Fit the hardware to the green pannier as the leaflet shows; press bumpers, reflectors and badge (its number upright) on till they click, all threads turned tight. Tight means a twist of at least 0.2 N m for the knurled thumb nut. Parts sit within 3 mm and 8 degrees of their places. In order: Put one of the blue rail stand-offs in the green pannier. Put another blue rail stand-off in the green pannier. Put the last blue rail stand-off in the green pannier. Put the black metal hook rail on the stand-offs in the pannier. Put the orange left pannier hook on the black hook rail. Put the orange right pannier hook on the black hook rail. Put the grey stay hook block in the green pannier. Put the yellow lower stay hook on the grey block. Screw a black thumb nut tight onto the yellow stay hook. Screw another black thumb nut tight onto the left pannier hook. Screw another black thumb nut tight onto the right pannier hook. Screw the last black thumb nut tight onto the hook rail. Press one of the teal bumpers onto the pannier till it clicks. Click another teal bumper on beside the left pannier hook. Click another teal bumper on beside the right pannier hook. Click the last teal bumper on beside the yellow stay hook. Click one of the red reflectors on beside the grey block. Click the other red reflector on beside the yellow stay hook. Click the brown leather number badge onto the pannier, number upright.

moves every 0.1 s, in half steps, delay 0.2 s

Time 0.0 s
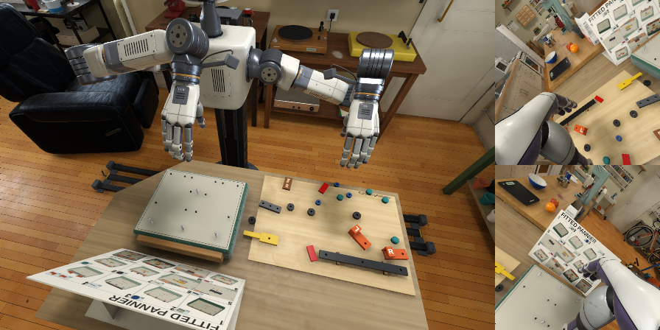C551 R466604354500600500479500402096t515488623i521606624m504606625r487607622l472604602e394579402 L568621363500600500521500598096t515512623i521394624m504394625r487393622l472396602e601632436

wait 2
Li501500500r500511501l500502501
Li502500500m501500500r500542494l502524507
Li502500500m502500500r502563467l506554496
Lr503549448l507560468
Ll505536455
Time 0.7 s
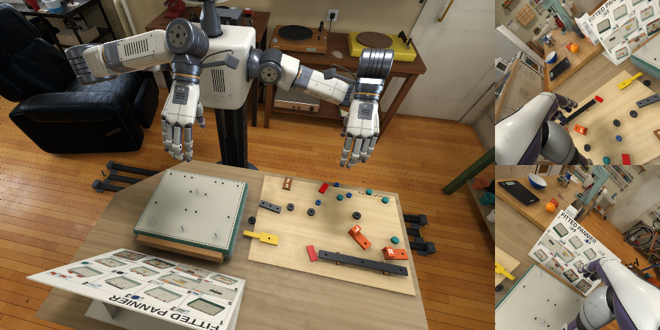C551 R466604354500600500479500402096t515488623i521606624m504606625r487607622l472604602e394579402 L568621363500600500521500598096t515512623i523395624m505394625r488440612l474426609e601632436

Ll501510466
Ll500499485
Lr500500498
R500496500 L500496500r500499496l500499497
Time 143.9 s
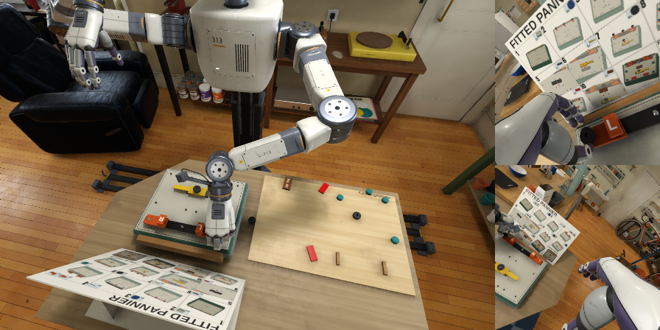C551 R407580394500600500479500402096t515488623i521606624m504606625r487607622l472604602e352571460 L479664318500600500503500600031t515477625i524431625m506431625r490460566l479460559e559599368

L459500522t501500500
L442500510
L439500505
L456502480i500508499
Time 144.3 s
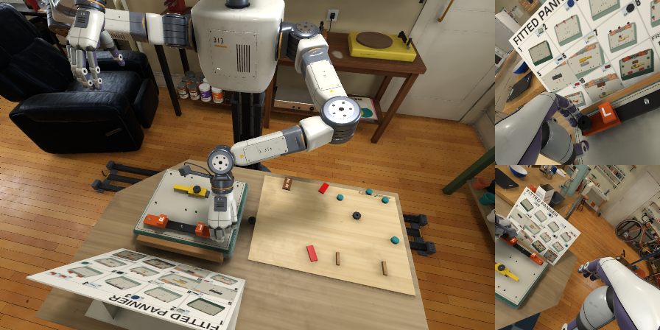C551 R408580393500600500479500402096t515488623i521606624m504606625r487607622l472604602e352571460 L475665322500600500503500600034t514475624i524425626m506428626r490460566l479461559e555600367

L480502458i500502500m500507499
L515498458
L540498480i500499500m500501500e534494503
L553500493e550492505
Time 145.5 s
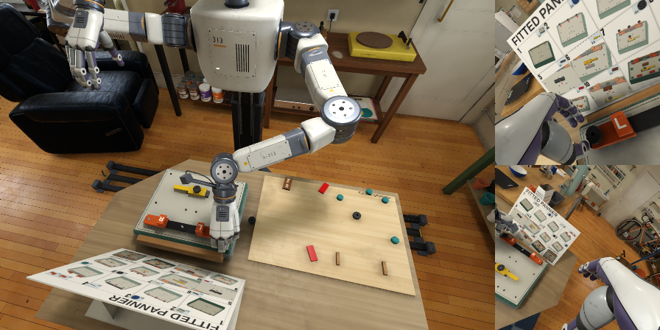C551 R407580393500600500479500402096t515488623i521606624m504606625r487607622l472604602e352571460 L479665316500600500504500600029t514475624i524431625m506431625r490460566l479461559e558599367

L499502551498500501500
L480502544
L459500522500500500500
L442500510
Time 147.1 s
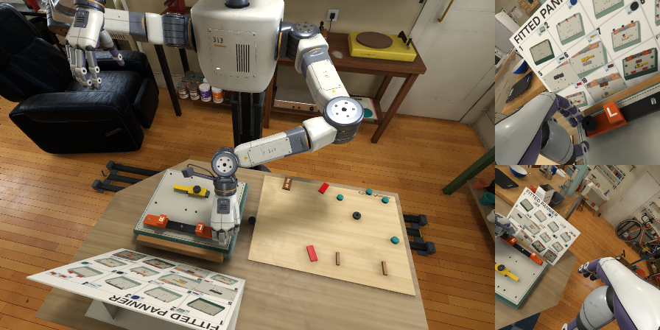C551 R408580393500600500479500402096t515488623i521606624m504606625r487607622l472604602e352570460 L479665322500600499503501600031t514475624i524427626m506431625r490460566l479461559e560600368

L439500505i500508499
L455500482i500509499
L480500458i500503500m501508499
L515498458i500499500
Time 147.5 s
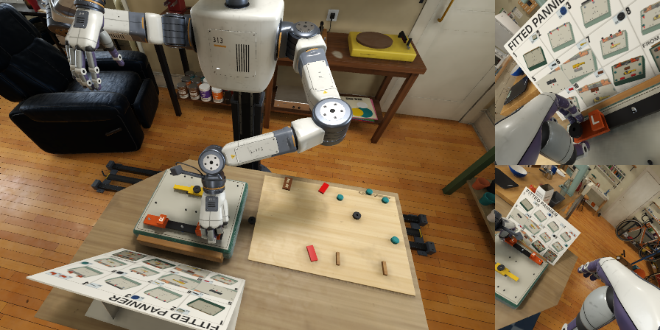C551 R407580393500600500479500402096t515488623i521606624m504606625r487607622l472604602e352571460 L469665322500600500503500600031t515476624i524432625m506428626r490460566l479461559e551601367

L541500478m500501500
L553502493e548494504
L556502500t496499500m500499500e550490505
L546502522t492495500m500499500e546494506
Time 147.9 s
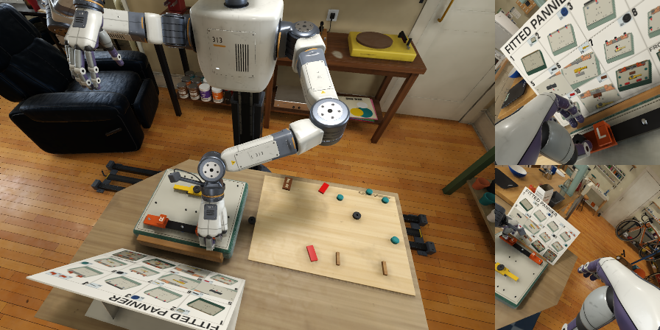C551 R407580394500600500479500402096t515488623i521606624m504606625r487607622l472604602e352571460 L473665317499600500504500600034t522480625i524431625m507432625r490460566l479461559e554601367

L520502542t493492499e530496504
L485502542t499497500e496500499
L459500522t501500500
L441498511
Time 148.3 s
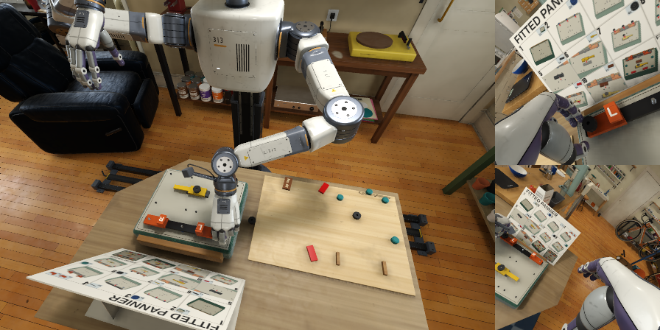C551 R408580393500600500479500402096t515488623i521606624m504606625r487607622l472604602e352571460 L479665322500600499503501600031t513475624i523428626m507431625r490460566l479461559e560600368

L439500505i501508499
L455500482i500509499
L480500458i500503500m500508499
L515500458i500499500m500504499
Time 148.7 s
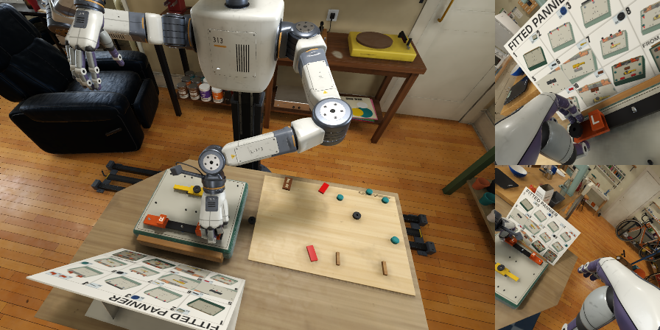C551 R407580393500600500479500402096t515488623i521606624m504606625r487607622l472604602e352571460 L469665322500600500503500600031t515475624i524432625m506428626r490460566l479461559e550601367

L539500477m500501500
L553502493m500499500e548494504
L558500501e552492505
L546502522t491495499e546494506
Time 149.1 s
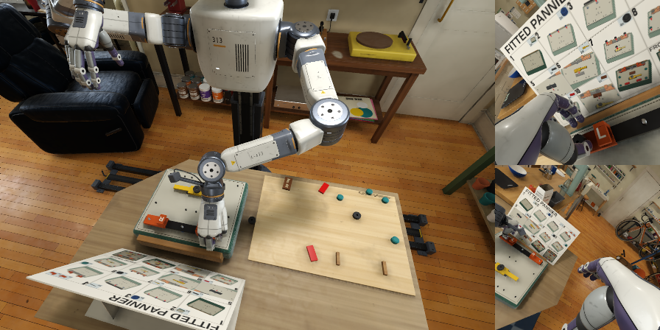C551 R407580394500600500479500402096t515488623i521606624m504606625r487607622l472604602e352571460 L473665317499600500504500600034t522480625i524431625m506431625r490460566l479461559e554601367

L520502542t493492498e528496503
L485502542t499498499
L459500522t501500500
L441500511
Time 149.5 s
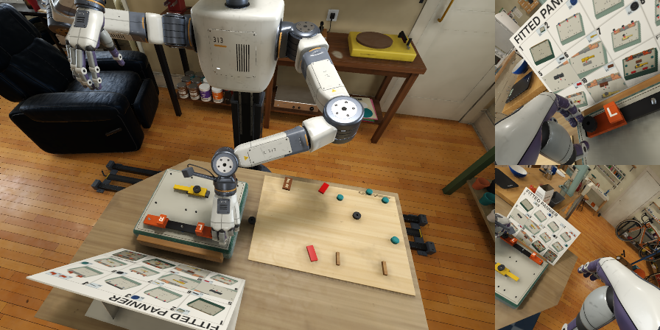C551 R408580393500600500479500402096t515488623i521606624m504606625r487607622l472604602e352571460 L479665322500600499503501600031t513474624i524427626m506430625r490460566l479461559e560600368

L439500505i500508499
L455500482i499509499
L480500458i500502500m501508498
L515500458i500499500
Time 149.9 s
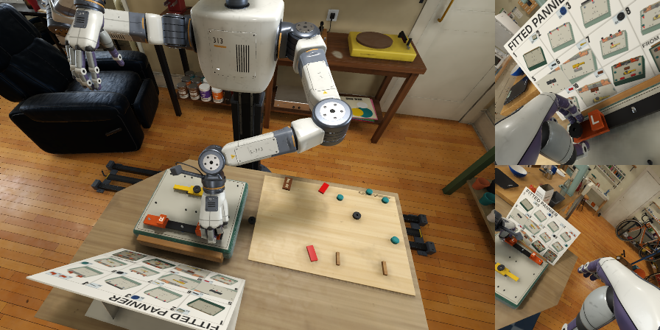C551 R407580393500600500479500402096t515488623i521606624m504606625r487607622l472604602e352571460 L469665322500600500503500600031t514475624i524432625m506428626r490460566l479461559e550601367

L541500478m500501500e532494502
L553502493e548492504
L557500494e548490504
L545502493t492495499
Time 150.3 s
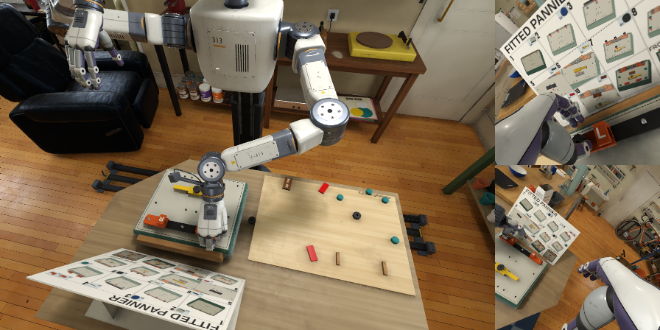C551 R407580394500600500479500402096t515488623i521606624m504606625r487607622l472604602e352570460 L473665317499600500504500600034t522480625i524431625m506431625r490460566l479461559e554600367

Lt493492499
Lt498497500
Lt501500500
hold
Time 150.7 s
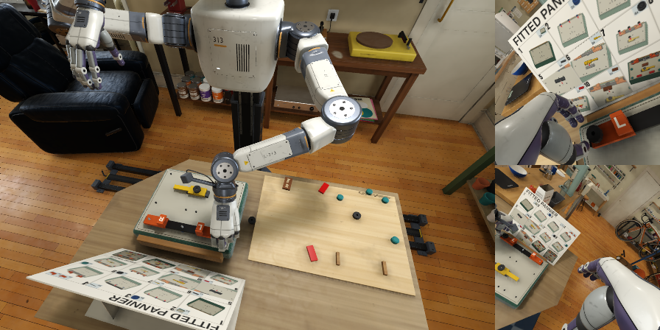C551 R408580393500600500479500402096t515488623i521606624m504606625r487607622l472604602e352571460 L480665316500600500504500600029t513475624i524431625m506431625r490460566l479461559e558600368

hold
L460500502
L429500502
L448500503
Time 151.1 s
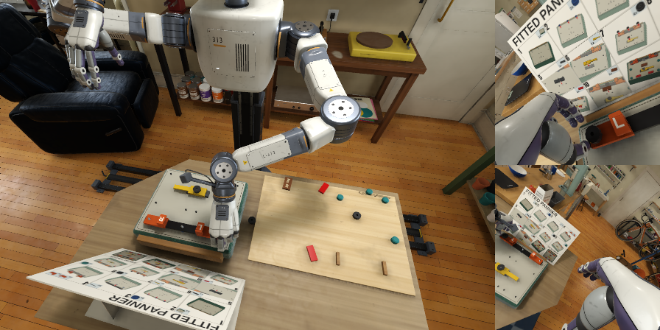C551 R407580394500600500479500402096t515488623i521606624m504606625r487607622l472604602e352571460 L478665316500600500503500600030t513476624i524431625m506431625r490460566l479461559e556600367

L499500498t511493500
L541502494t508491500
L554502500t505490499e548492504
L546502522t500489499
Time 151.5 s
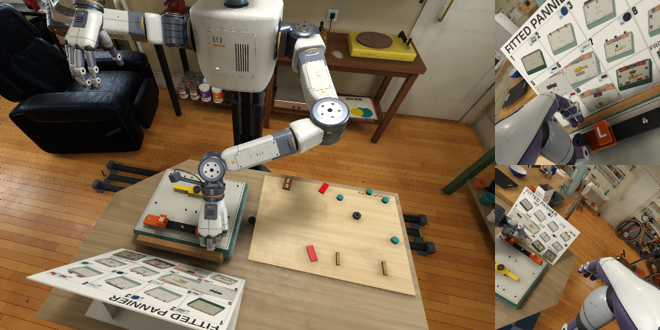C551 R406580394500600500479500402096t515488623i521606624m504606625r487607622l472604602e352571460 L473665317500600500504500600036t519482625i524431625m506431625r490460566l479461559e554601367

L524502543t496488498
L485500542t496495499
L457500522t497502500
L440500509t498505501
